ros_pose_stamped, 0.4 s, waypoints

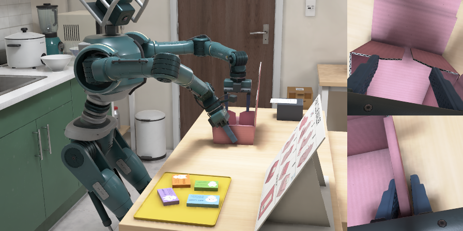R 530 -106 25, 55 -7 -83, 1 -100 9, 18. L 520 114 84, -1 0 -100, 100 1 -1, 76. Base. Camera 700 -1853 609, -22 94 -27, 98 22 -2
right_pose: {position: {x: 0.5299, y: -0.1064, z: 0.0248}, orientation: {x: 0.957, y: 0.019, z: 0.287, w: 0.041}}
right_gripper: {position: 0.0180}
left_pose: {position: {x: 0.5200, y: 0.1144, z: 0.0844}, orientation: {x: -0.703, y: -0.711, z: 0.003, w: 0.004}}
left_gripper: {position: 0.0762}
base: {forward: 0.0000, left: 0.0000, turn_left: 0.000}

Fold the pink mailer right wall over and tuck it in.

right_pose: {position: {x: 0.5320, y: -0.1076, z: 0.0070}, orientation: {x: 0.952, y: 0.016, z: 0.299, w: 0.053}}
left_pose: {position: {x: 0.5102, y: 0.1317, z: 0.0964}, orientation: {x: -0.738, y: -0.675, z: 0.001, w: 0.000}}
left_gripper: {position: 0.0362}
base: {forward: -0.0001, left: 0.0001, turn_left: 0.000}
